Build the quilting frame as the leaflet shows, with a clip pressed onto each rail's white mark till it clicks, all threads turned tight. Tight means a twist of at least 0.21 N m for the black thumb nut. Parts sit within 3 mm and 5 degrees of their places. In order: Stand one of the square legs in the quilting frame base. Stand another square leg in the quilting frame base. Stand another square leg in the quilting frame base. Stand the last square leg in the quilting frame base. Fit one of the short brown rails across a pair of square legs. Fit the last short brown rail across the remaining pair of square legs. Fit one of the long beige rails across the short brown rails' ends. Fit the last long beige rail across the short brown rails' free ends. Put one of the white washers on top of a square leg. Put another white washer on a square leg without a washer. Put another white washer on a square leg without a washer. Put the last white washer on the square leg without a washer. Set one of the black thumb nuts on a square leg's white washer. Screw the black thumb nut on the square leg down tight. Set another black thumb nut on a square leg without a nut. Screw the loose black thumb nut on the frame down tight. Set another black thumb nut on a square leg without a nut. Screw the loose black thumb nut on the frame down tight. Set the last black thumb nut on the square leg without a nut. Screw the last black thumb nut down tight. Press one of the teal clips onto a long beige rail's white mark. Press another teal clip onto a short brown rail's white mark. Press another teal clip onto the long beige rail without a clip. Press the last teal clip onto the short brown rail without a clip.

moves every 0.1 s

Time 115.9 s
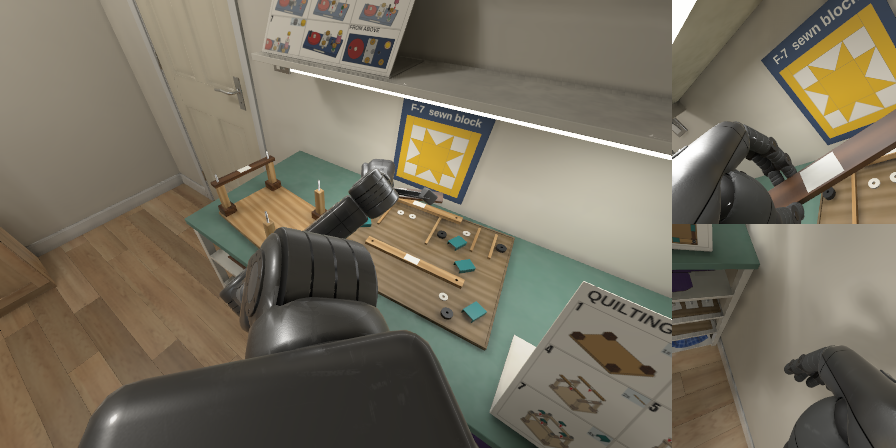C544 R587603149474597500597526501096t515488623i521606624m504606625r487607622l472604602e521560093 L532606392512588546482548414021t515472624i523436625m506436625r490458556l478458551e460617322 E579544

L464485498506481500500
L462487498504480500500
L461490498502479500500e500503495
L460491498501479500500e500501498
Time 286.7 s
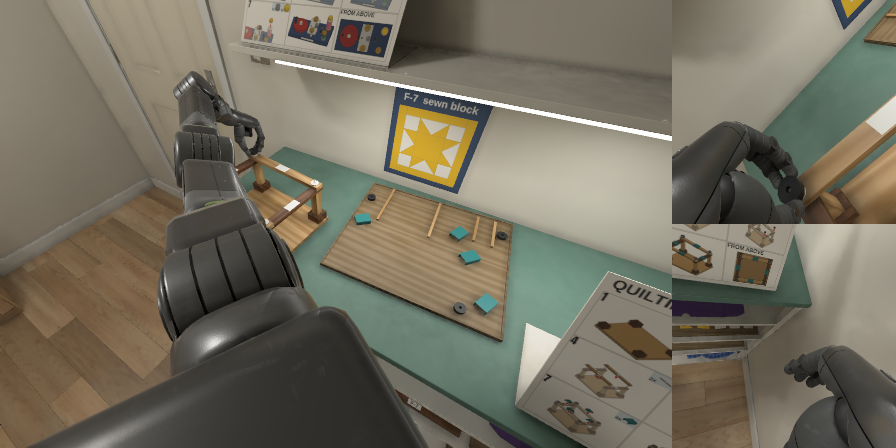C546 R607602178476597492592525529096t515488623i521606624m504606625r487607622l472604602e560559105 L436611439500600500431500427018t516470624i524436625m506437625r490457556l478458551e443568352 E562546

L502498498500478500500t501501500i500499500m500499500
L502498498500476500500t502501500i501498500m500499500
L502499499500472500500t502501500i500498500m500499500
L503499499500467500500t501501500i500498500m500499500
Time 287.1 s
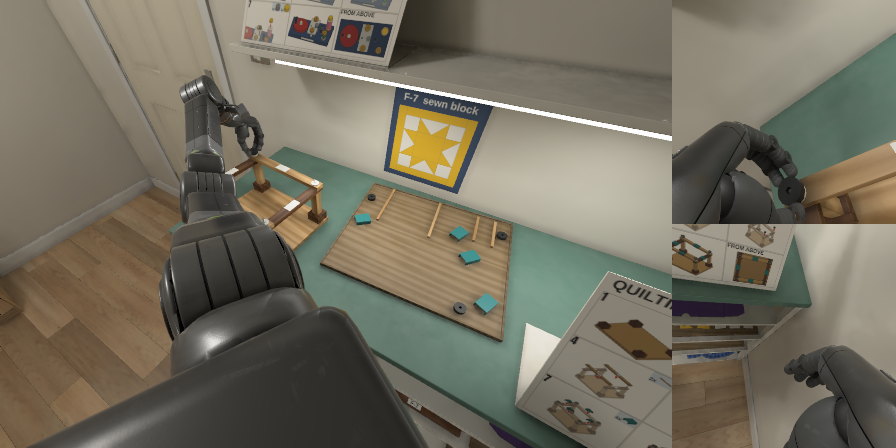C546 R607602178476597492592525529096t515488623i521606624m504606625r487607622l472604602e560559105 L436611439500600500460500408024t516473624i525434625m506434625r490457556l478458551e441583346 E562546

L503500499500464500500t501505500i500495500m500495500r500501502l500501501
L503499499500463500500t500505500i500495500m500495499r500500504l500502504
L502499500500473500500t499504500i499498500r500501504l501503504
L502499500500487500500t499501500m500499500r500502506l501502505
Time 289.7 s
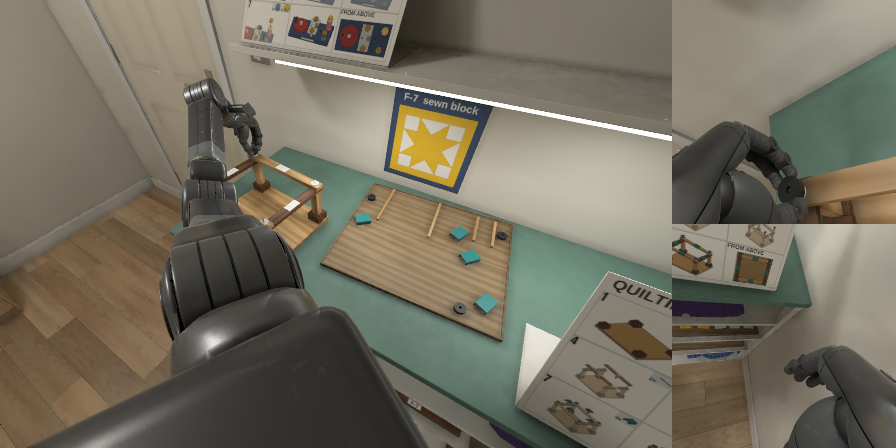C546 R607602178476597492592525529096t515488623i521606624m504606625r487607622l472604602e560559105 L436611439501600500467500405018t520469624i524436625m506438624r490459557l479459552e441585345 E562546

L501499500500516500500t495466484r499499499l500499499
L501499500500522500500
L501498500500523501500
L501498500501517501500t494466484r500498499
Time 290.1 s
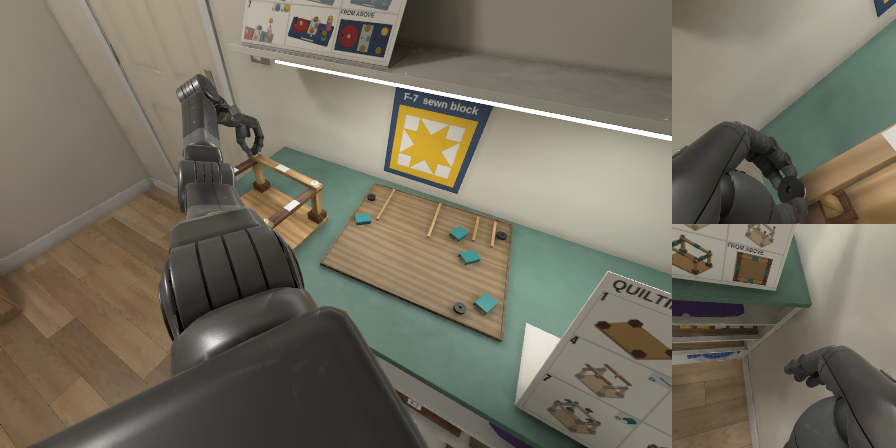C546 R607602178476597492592525529096t515488623i521606624m504606625r487607622l472604602e560559105 L436611439500600500444500417018t520469624i524436625m506438625r490459556l478459551e441577349 E562546

L501498500501509500500
hold
hold
L502499500500490500500t498470487i498517494m500514494
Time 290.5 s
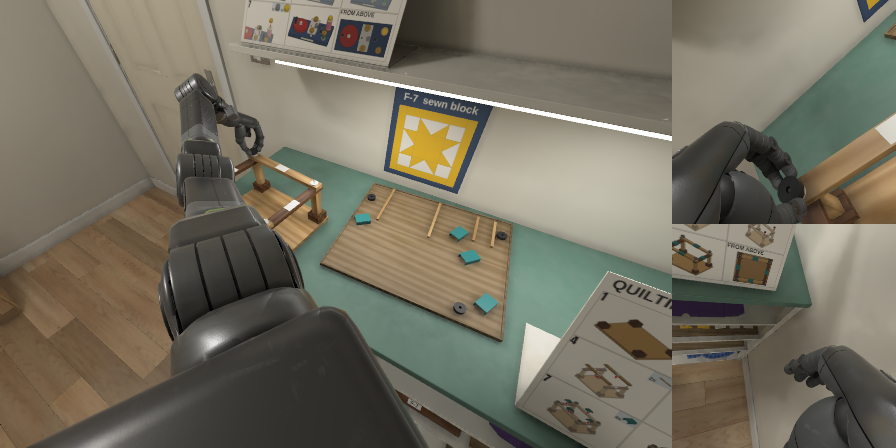C546 R607602178476597492592525529096t515488623i521606624m504606625r487607622l472604602e560559105 L436611439501600500439501421018t519469624i524436625m506438625r490457556l478458551e442575350 E562546

L502499500500481500500t496485496i499508498m500506498
L502499499500476500500t501500500i500499500m500501500e496527486
L502499499500474500500t501501500m500500499
L502499499499465501500t502501499i499498500m500499499
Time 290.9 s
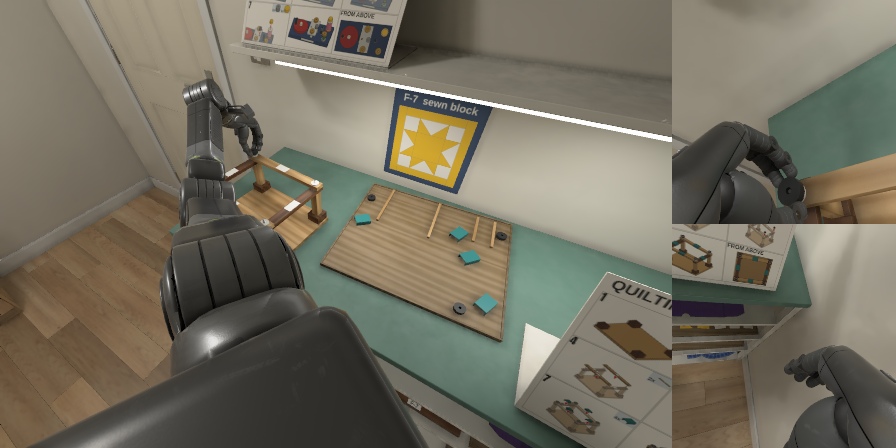C546 R607603178476597492592525529096t515488623i521606624m504606625r487607622l472604602e560559105 L436612439500600501470501405023t518473625i524434625m506436625r490457556l478458551e441585345 E562546

L503500499499460500500t502500499i499498500m500499499
L503499499500471500500t501502500i500496500m500497500
Lt499505500i500494500m500495500r500502504l500501504
L501498500t497505500i500497500m500495500l500501503
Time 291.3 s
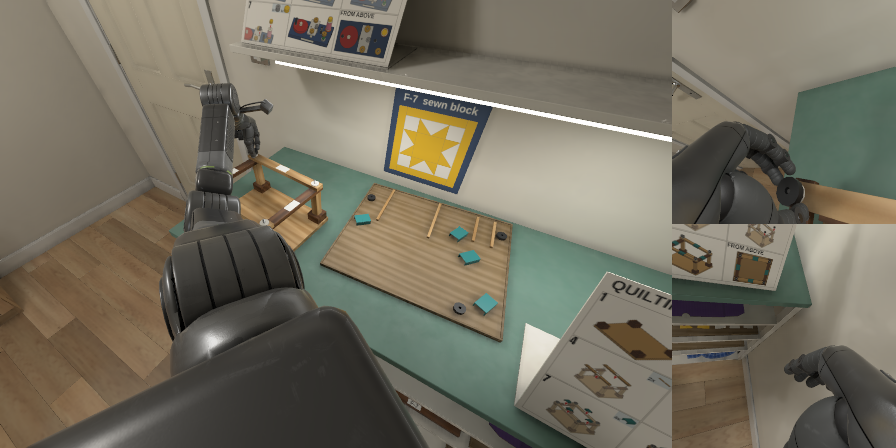C546 R607603178476597492592526529096t515488623i521606624m504606625r487607622l472604602e559559105 L437612439500600500503500400028t519475624i524430625m506432625r490457556l478459551e442591343 E562546

L501499500500500500500t497503500r500502507l501502506
Lt497500500i500501500m501499500r500500504l500501503
Lr500500504l500500503
Lt499496500i500504500m500504500r500501504l500500503
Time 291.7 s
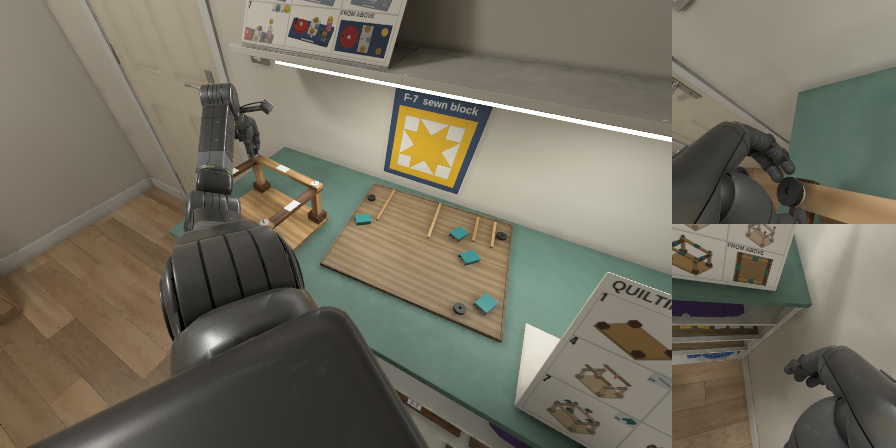C546 R607603178476597492592525529096t515488623i521606624m504606625r487607622l472604602e560559105 L437612439500600500503500400032t515477624i524430625m507429625r490459563l478460557e442591343 E562546

Li500504500r500501503
Lt500496500i500504500m500504500
Lt500497500i500504500m500504500
Lt500497500i500504500m500504500
Lt500500501i500505500m500504500
Lt500494499i499503499m500502499
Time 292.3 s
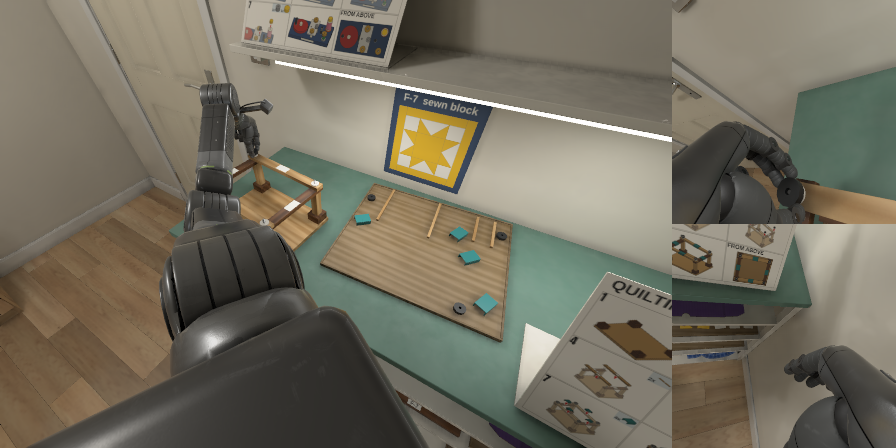C546 R607603178476597492592525529096t515488623i521606624m504606625r487607622l472604602e560559105 L437612439500600500503500400022t515473625i524436626m506436625r490460566l478461559e442590343 E562546

Lt502479493i498509497m500508496r500500498l501500498
Lt504466486i498515494m499514493r500500497
Lt504465484i498517493m499516492l501500497
L501498500500508500500t504465484i497519493m499517492r500500497
L500498500500523500500r500500497l501500498
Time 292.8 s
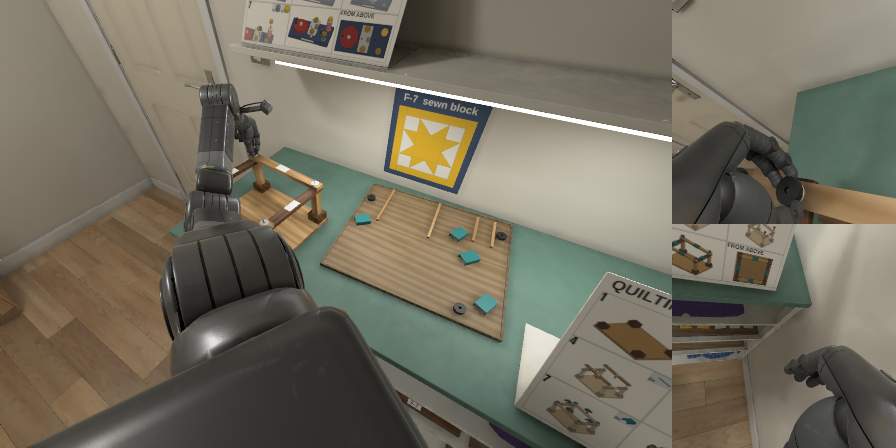C546 R607603178476597492592525529096t515488623i521606624m504606625r487607622l472604602e559559105 L437612439500600500499500400018t515470624i524436625m505436624r490460563l479461556e441590343 E562546

L500498500500531500500m500517493l500500498
L500498500501528500500r500500497l500500498
L501498500501518500500
L502498500500509500500t496466484i498521492m500513494r500499497l500499498
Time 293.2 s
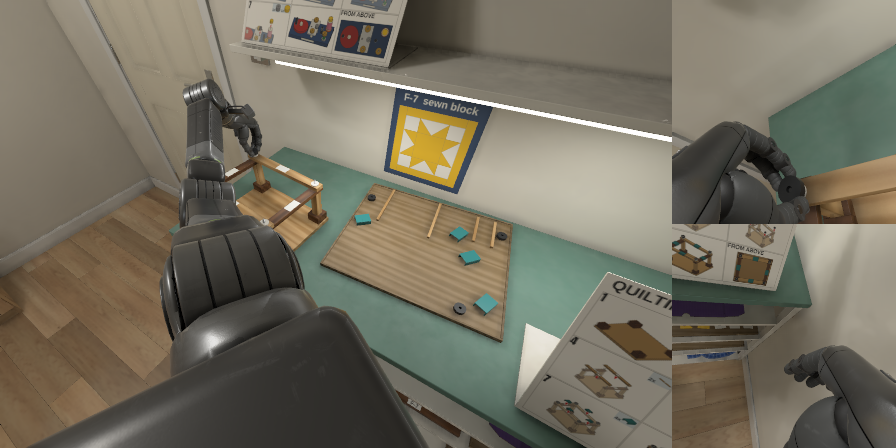C546 R607603178476597492592525529096t515488623i521606624m504606625r487607622l472604602e560559105 L436612439501600501464501407017t522469624i522435625m505439624r490460560l479460554e441585345 E562546

hold
Lt493466484l500499498
Lr500499498
L501498499500501501500
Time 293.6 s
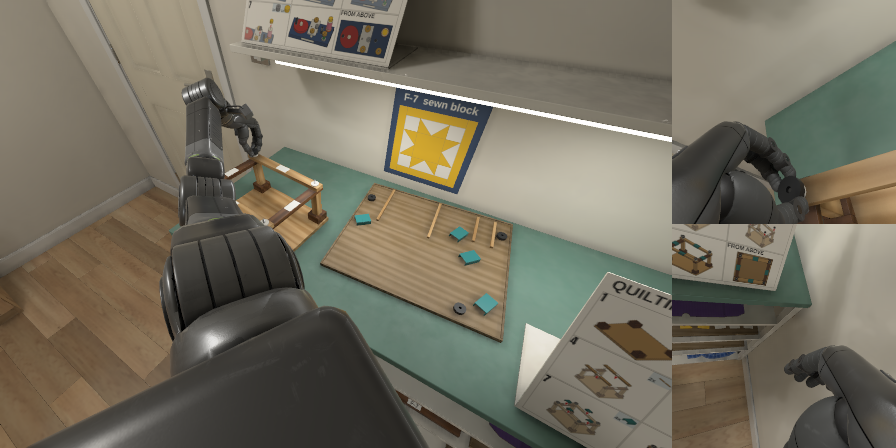C546 R607603178476597492592525529096t515488623i521606624m504606625r487607622l472604602e560559105 L436612439501600500462500407017t521469624i522435625m504439624r490459558l478459552e441584346 E562546

L501498500500509501500t493466484m501513494r499499499l500499499
L501498500500518500500
L501498500500523500500t492466484r499498499
L501498500500523500500
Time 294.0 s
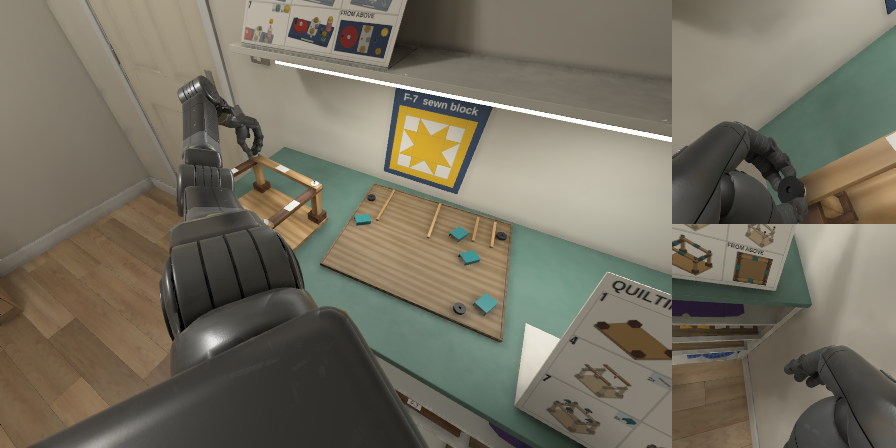C546 R607603178476597492592526529096t515488623i521606624m504606625r487607622l472604602e560559105 L436612439500600500448500414017t520470624i522435625m505439624r490458556l478458551e441578349 E562546

L501498500500515500500
L501498500500506500500t491466484
hold
hold
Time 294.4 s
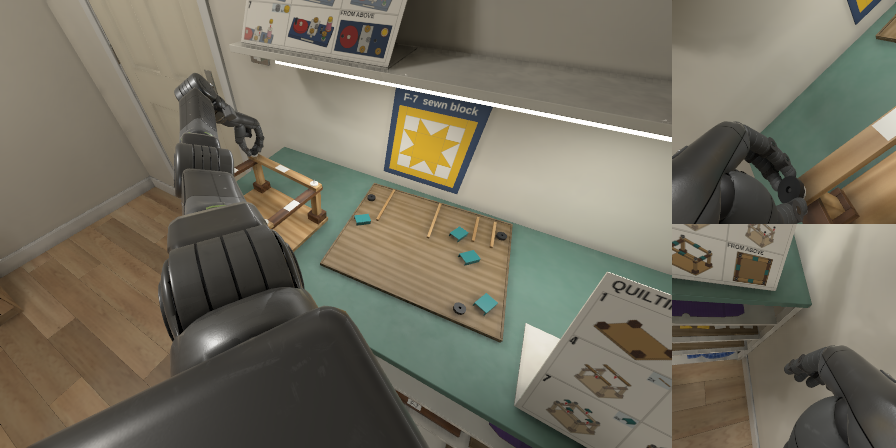C546 R607603178476597492592526529096t515488623i521606624m504606625r487607622l472604602e559559105 L436612439501600500435500424018t519470624i522435625m505439624r489457556l478458551e442571351 E562546

hold
L502499499500491500500t497475490i499516495m501511495
L502498499500482500500t497491498i500505499m500504499
L502498498500476500500t500501500i500499500m500499500
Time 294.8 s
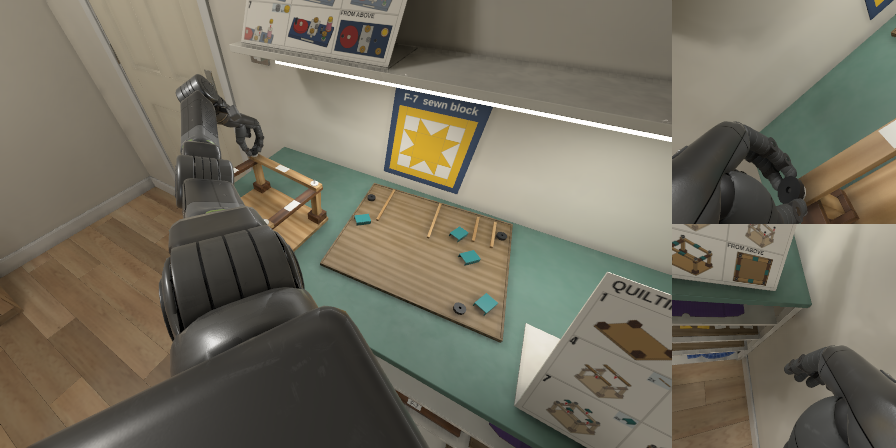C546 R607603178476597492592525529096t515488623i521606624m504606625r487607622l472604602e560559105 L436612439501600500444500417019t519471624i523435625m505438625r489457556l478458551e441577349 E562546

L502499499500474501500i499498500
L503499499500465501500t501501500i499498500m500499500
L503499499500460500500t501501500i499498500m500499500
L503499499501471500500t501505500i500495500m500495500r500501501l500501501
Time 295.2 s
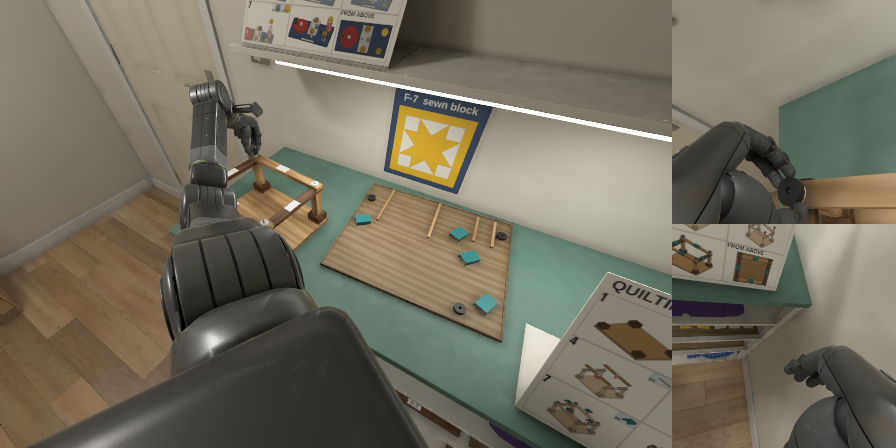C546 R607603178476597492592525529096t515488623i521606624m504606625r487607622l472604602e560559105 L437611439500600500480500402024t518473624i522433626m505435625r489457556l478458551e441589343 E562546

L502499499501488500500t499504500m501494500r500501502
Lt497503500i501498500r500502506l501502505
Lr500501504l501501504
Li501501500m501500500r501502504l501501506
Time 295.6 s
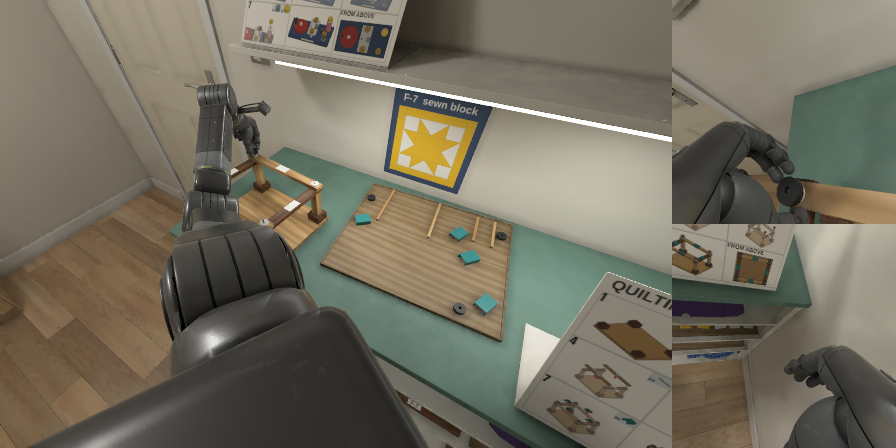C546 R607603178476597492592525529096t515488623i521606624m504606625r487607622l472604602e560559105 L437612439500600501498501400033t516477624i523429626m506429625r490459560l478460555e441590342 E562546

Lt499495500i501506500m501505500r500501506l501501505
Lt499495500
Li500506500m500505500l500500502
Lt500496500i500506500m500506500
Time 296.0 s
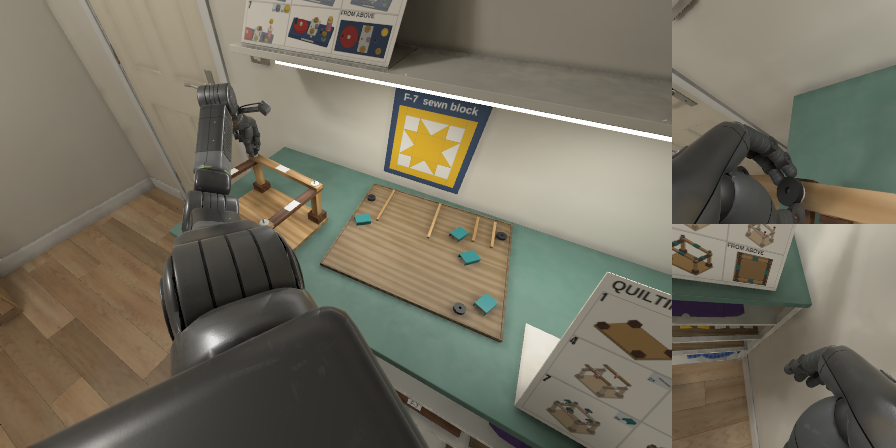C546 R607603178476597492592525529096t515488623i521606624m504606625r487607622l472604602e560559105 L437612439500600501498501400024t515473624i524434626m507434626r490460566l479461560e441590342 E562546

Lt500501500i500502500m500501500
Lt501487496i499507497m499507497r500500499l500500499
Lt503473490i498514495m499513494r500500497l501500497
Lt504463484i497519493m499518491
L501498500499508500500t503465485r500500497
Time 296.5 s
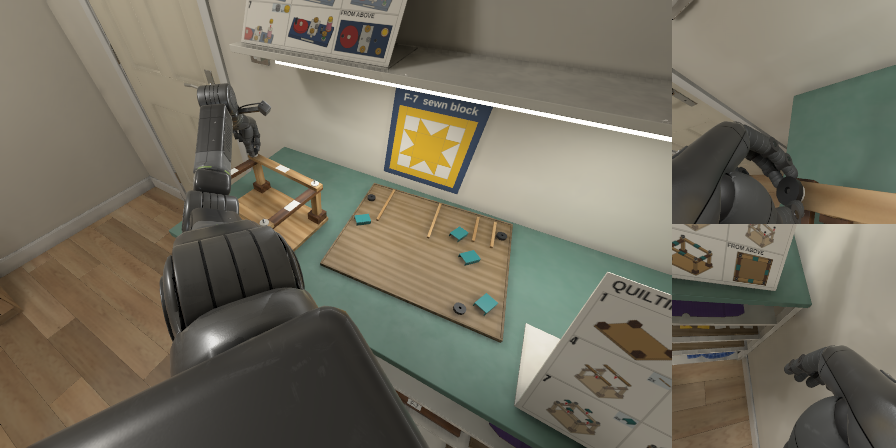C546 R607603178476597492592525529096t515488623i521606624m504606625r487607622l472604602e560559105 L437612439500600501497501400019t516470624i524436625m506436625r490460564l479461557e441590342 E562546

L500498500499523500500i497520493m499517492r500500497l501499497
L500498500500531500500
L500498500501528500500t501465484r500500497
L501498500501518500500t498466484m501515493r500499497l500500498
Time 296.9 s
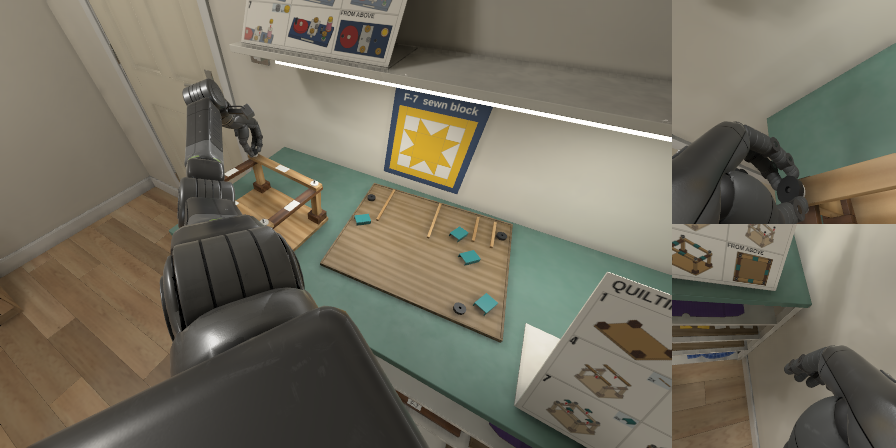C546 R607603178476597492592525529096t515488623i521606624m504606625r487607622l472604602e560559105 L436612439500600500461500408016t522469624i525437626m504438624r490460560l479460555e440585345 E562546

L501498500500509500500
Lt495467485i495519492r500499497l500500498
hold
Lt493467484r500499498l500499498
hold
